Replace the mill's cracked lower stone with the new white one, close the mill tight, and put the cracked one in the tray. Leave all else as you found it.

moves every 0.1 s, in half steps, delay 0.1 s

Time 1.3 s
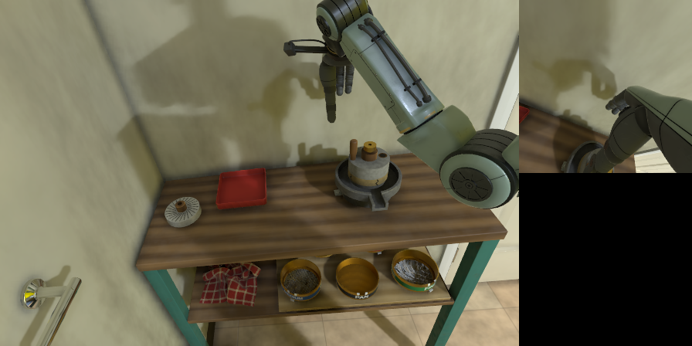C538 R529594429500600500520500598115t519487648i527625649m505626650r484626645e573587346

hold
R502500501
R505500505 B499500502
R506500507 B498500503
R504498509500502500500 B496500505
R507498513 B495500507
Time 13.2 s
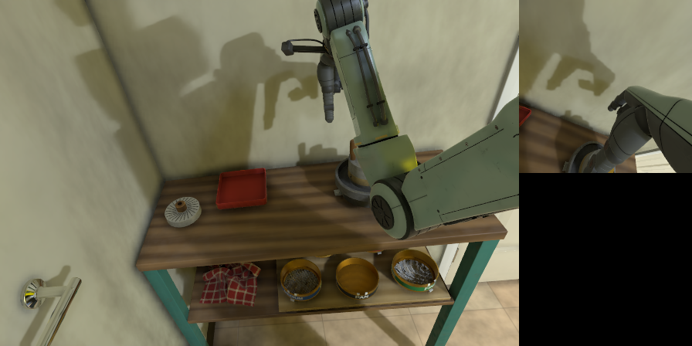C538 R527594429500600500519500598082t520487647i520625648m508552591r486548581e545598342

R511506495500508500500t500504501i500489502
R524514490500516500500t500507501i500487501
R536522487500526500500t500509501i500488501
R545526482500532500500t500510500i500489500
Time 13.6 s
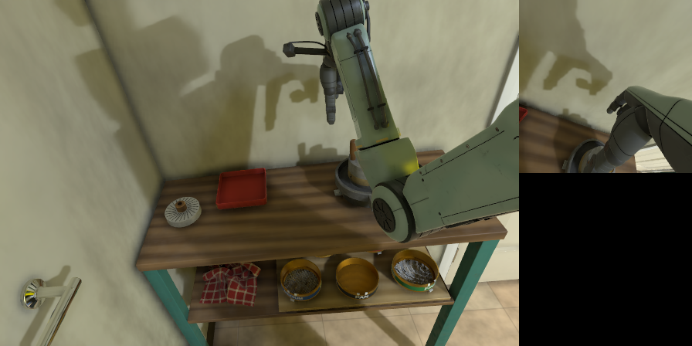C538 R529595429500600500523501597076t520489648i520617650m508553590r486548580e546599340

R548530479500536500500t500511500i500490500
R550530479499536498500t500511500i500489500
R550532479499536498500t499511500i499495500
R549530481499536498500t500511500i500495500
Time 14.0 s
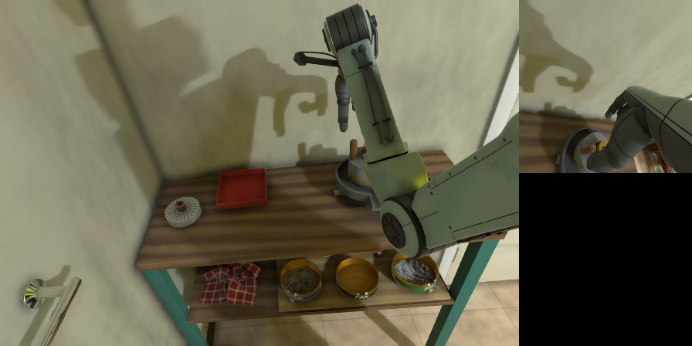C538 R540602424499600500550500587053t520504649i520601650m508553589r486548580e549602335

R541526483499530498500t500511500i500495500
R532520488499524498500t501506500i501490500m500500499r500500499
R520512491500514500500t500499500i499500500m500500501r501500500
R507504496t500499500i499500500m500500501
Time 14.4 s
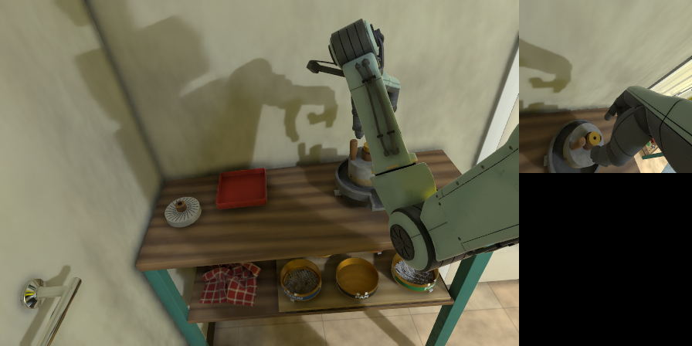C538 R550608420500600500569500573037t520517649i520593650m508553589r486548580e551604331

Rt499502500i499502500m500500501r500500501
R500500500499500498500
hold
Ri500499500
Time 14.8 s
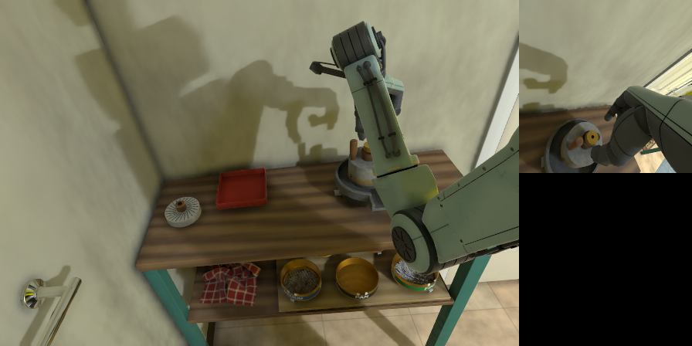C538 R551608420500600500570500571036t519517649i519594650m508552590r487548580e551605331

R501512502t500504500i500495500
R501530502t500507500
R501544502t500505500i500495500
R501548502t500504500i500495500
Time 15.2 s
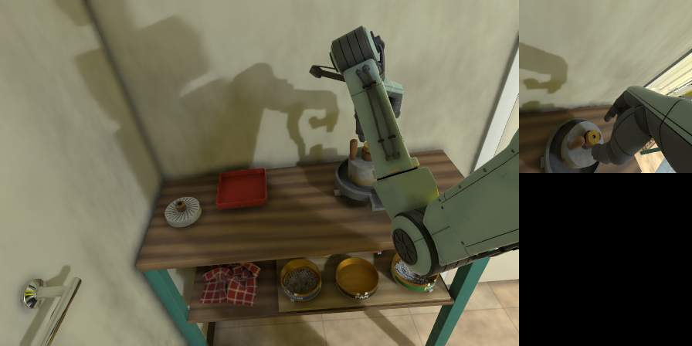C538 R551610420500600500570500571033t519520649i519591650m508552590r487548580e552605329

R502544499t500504500i500495500
R501540498t500504500i500496500
R500526500t500502500m500500499r500500499
Rt501510498i502488498m500500497r500500497
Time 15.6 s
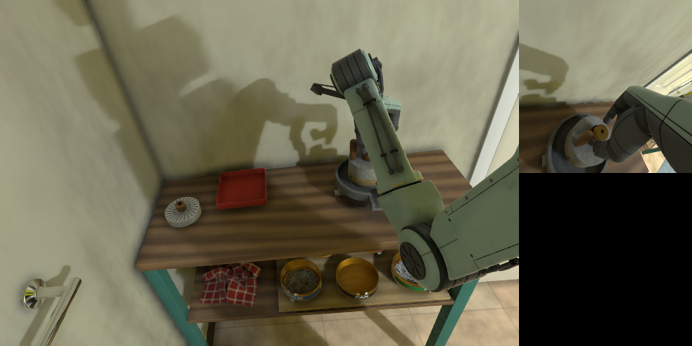C538 R551621420500600500570500571023t519526649i520585650m508552590r487548580e553608324

Rt500501500i500499500m500501500r500500499
Rm500500501r500500501
hold
hold
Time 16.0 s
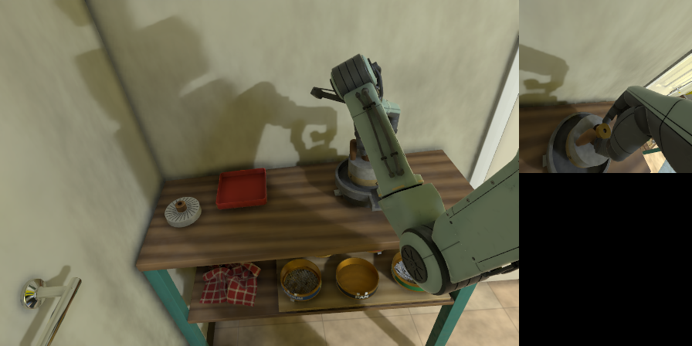C538 R551622420500600500570500571019t520529649i520582650m508553589r487548579e553608324

Rt500503500i500497500
R499502498t500506500i500495500
Ri500494500
Rt500505500i501494500
Rt501513496i502486496m500500499r500500499
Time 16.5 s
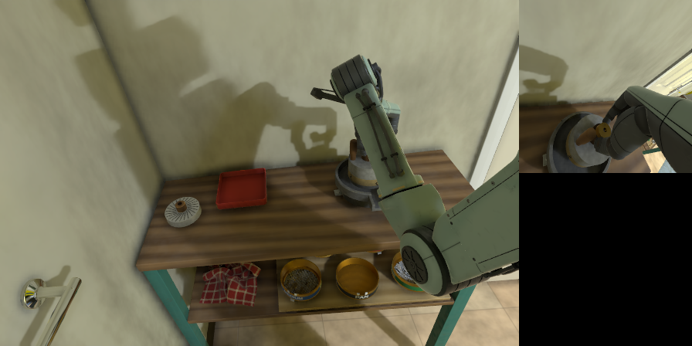C538 R551623420500600500570500571015t519532649i520580651m508552590r487548580e553608323

Rt503533488i506467487m500500496r500500497
Rt506549476i510452474r500500496
Rt507550475i510452473m500500496
Rt506547477i508454476m500500496r500500496
Rt505541482i507459481m500500496
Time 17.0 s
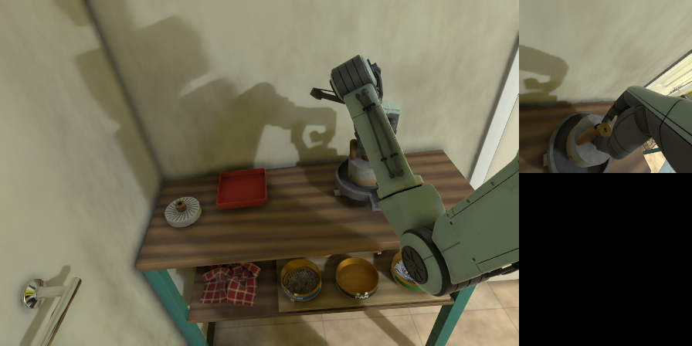C538 R550623420500600500570500572011t519535648i521578650m508552585r487548576e553608323

Rt506544479i508456478m500500496r500500497
Rt508549475i510451473m500500496r500501497
R503498497500494500500t508550474m500500496r500501497
R504498499500476500500m500500497r500501497
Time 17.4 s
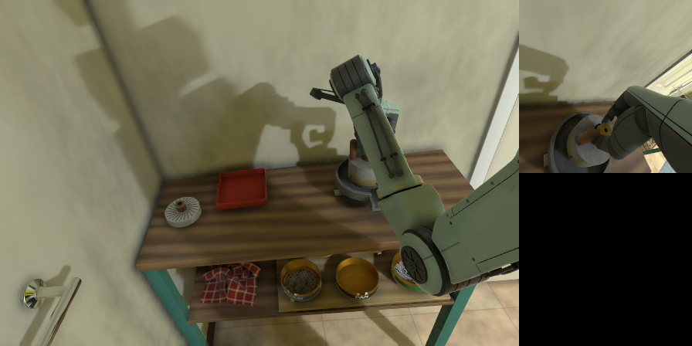C538 R550623420500600500570500572010t519536648i522578650m508553580r487549572e553608323

R504498499500460500500t508549475m500501497r500501497
R504498499500454500500t507549475
R504498501500452500500
R502498501500450500500m500501499r500502499
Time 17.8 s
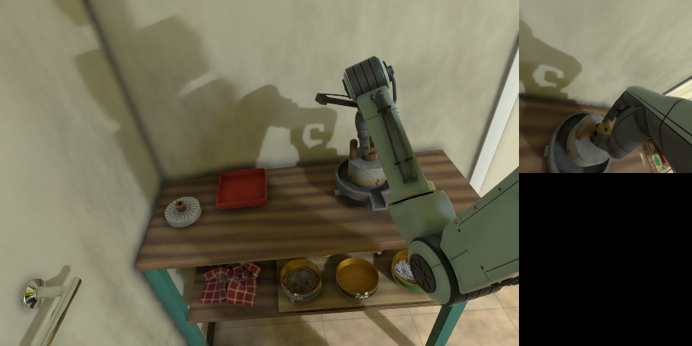C538 R550623420500600500553500585010t522536648i520578650m508553577r487550569e556610320

R501498502501450502500
R501498502501450502500t500547476
R499498502501450502500
R497498503500450500500
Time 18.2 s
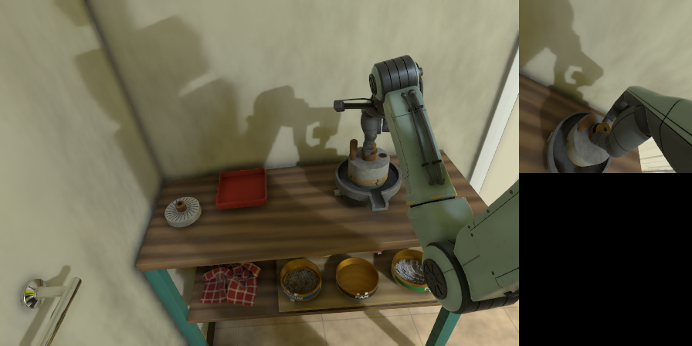C538 R551623420500600500514500599009t529538648i520578650m508554575r487552567e560611317

R496498501500458500500t494546476i510450472
R498498501501476502500
hold
hold
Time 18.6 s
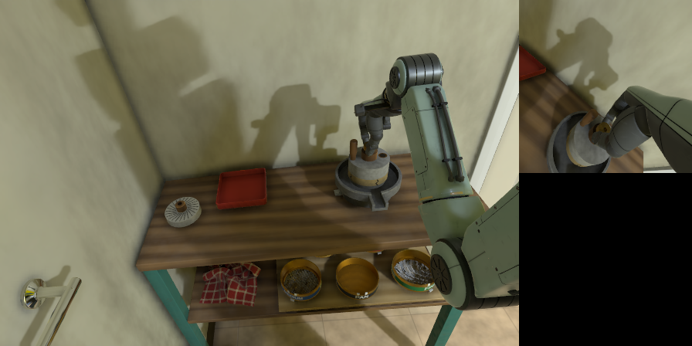C538 R551623420501600500487500599009t528538648i520578650m508554575r487552567e563610318

R499498502500478500500
R499498502500456500500
R502498506500450500500
R502498506500454500500
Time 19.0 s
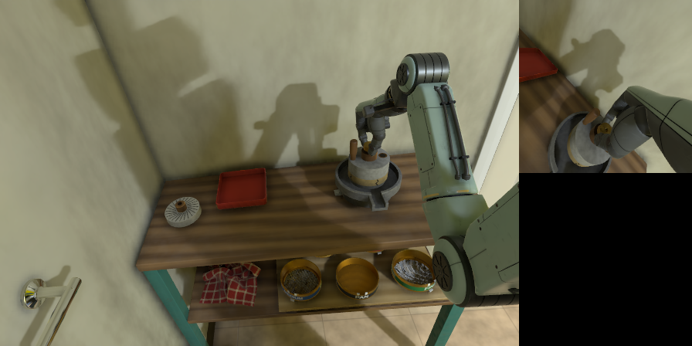C538 R550623419500600500474500597010t523538648i521579650m508554575r487552567e564610319

R502498506501472502500
hold
hold
R501500502500500500500
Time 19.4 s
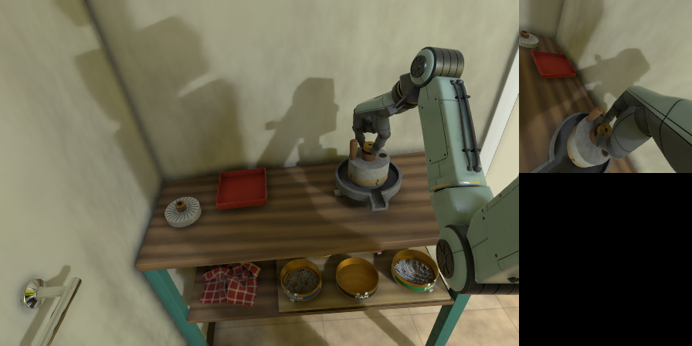C538 R550623419500600500449499586010t522537648i521578649m508554575r487552567e566609322

Rt500547476
R501500502
hold
hold
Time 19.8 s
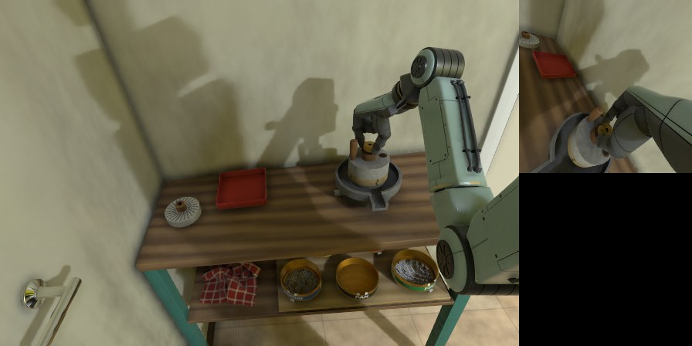C538 R550623419499600500449499586010t518537648i522578649m508554575r487552567e566609322

Rt507547476
hold
Rt507541481i507456478
Rt502518495i502480494
Rt499500500i500501500
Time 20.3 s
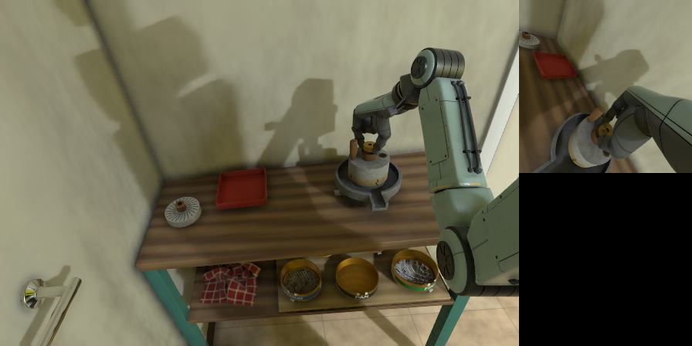C538 R550623419499600501449499586010t516537647i522578649m508554575r487552567e566609321

hold
Rt500501499i500502500
Rt500501499
Rt500500499i500502500
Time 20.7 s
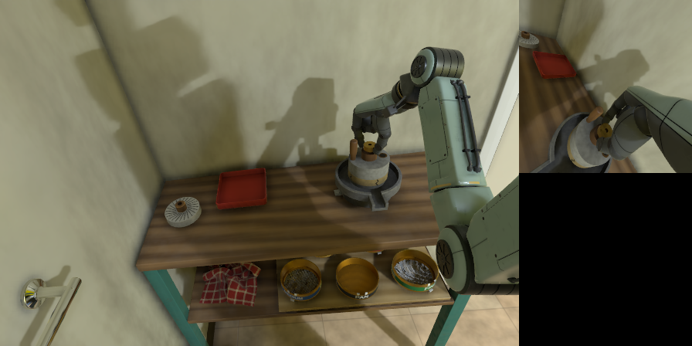C538 R550623419499600501449499586014t515534648i522580650m508554575r487552567e566609322

Rt501496500i499506500m500499503r500499502
Rt502493500i498507500m500498508r500497507
Rt503494501i498504500m500498509r500497508
Rt503498501i499500500m500499509r500498508
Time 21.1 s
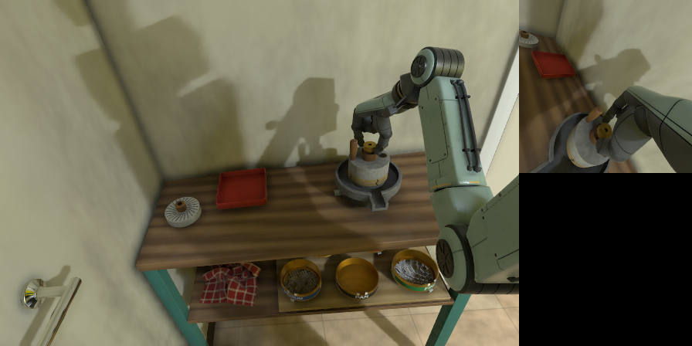C538 R551623420500600500449499586020t516530648i521585650m508553579r487551570e566609322

R500498500500514500500i500498500m500500506r500499505
R501496502499528498500i500497500m500500503r500500504
R499496502499534498500m500501502
R499496502500534500500r500500501
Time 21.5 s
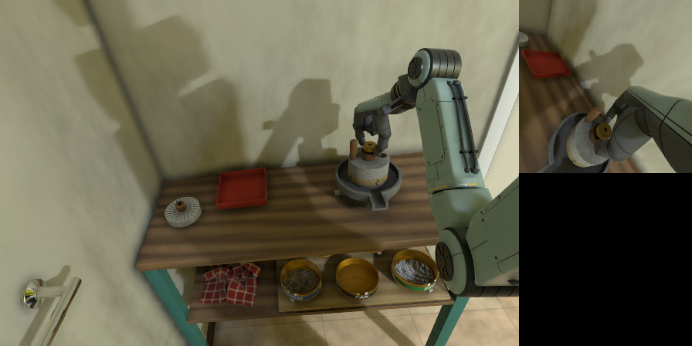C538 R551622420500600500458500591021t519528649i520585650m508552588r487548578e565609321

R500500500500544500500
R502500499500556500500m500500501
R516500498500542500500
R534498497
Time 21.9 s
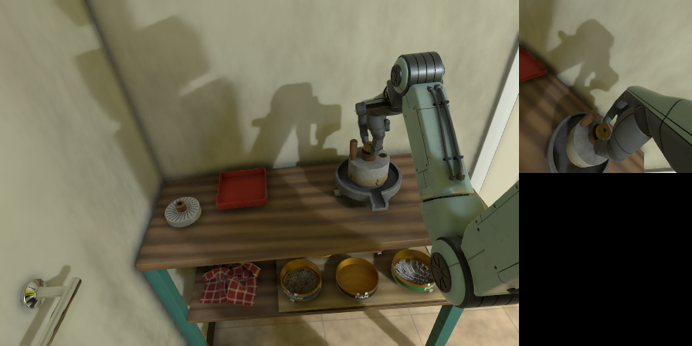C538 R551622420500600500492500600021t519528649i520584650m508553589r487548580e562610318

R529500478
R506500453
R493500467
R489500499
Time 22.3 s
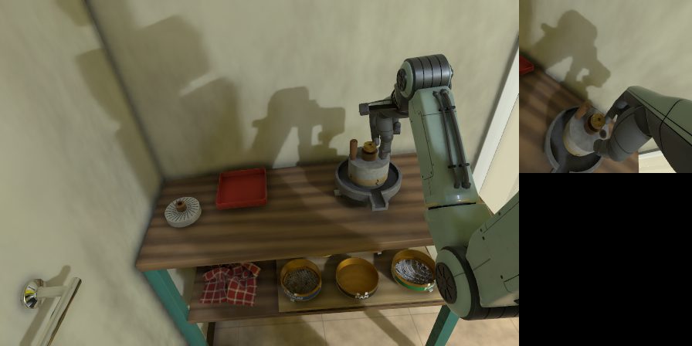C538 R556622415499600500499500600022t519528649i520587650m508552589r487548580e563612313

R484500517i501493500
R476500521
R468500512i501493499
R468500502
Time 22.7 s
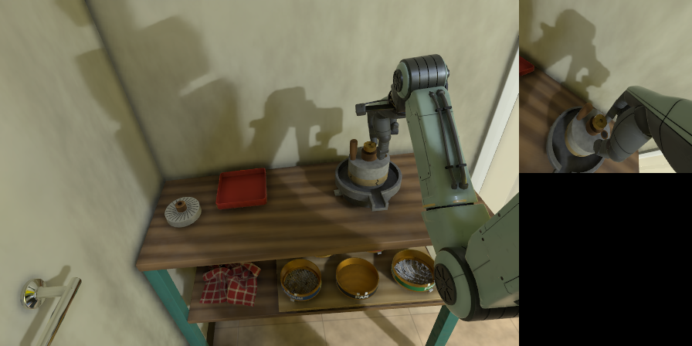C538 R554622417500600500500500600022t519528649i519587651m508552589r487548579e562611315

R471500491i501492498
R476500486i501491499
R485500514500500500500i501490498
R493500551i501489498
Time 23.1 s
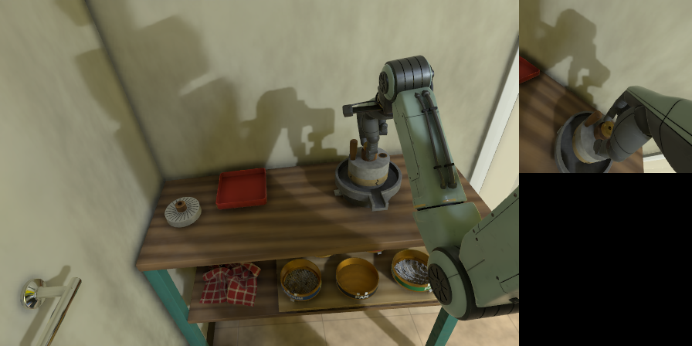C538 R548622417500600500499500600023t519528649i519588650m508553589r487548579e561611315

R504500547i501495499
R514500513i499503501
R523500494i499505501
R530500494t496504499i499505501
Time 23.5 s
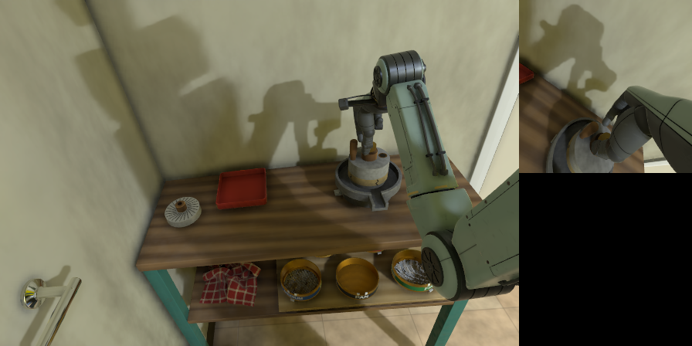C538 R548622424500600499499501600021t523525649i521579649m508552589r487548579e560609321

R530500505t496505499
R525500516t495506499
R517500527t496508499
R509498527t498509499
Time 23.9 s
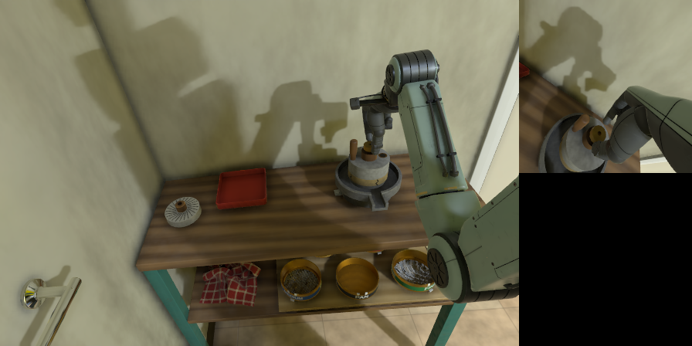C538 R554622424500600500499500600025t519523649i520583650m508553589r487548579e562610321

R510498497t501510499
R516500457t504509499
R508500434t504506499
R491498432t502498500
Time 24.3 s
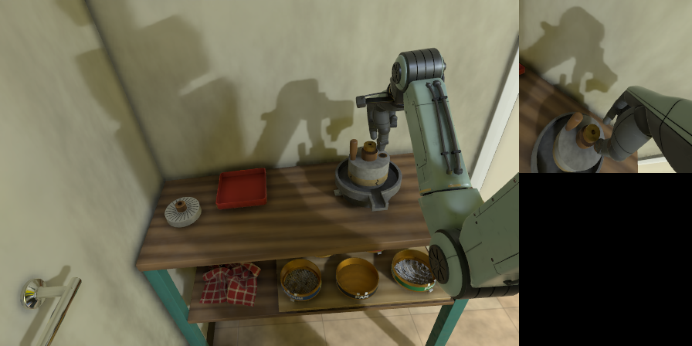C538 R557622422500600500499500600016t517532648i520583650m508553589r487548579e563610319

R484500463t501495501
R488502503
R483502521i501494499
R476502521i501495499
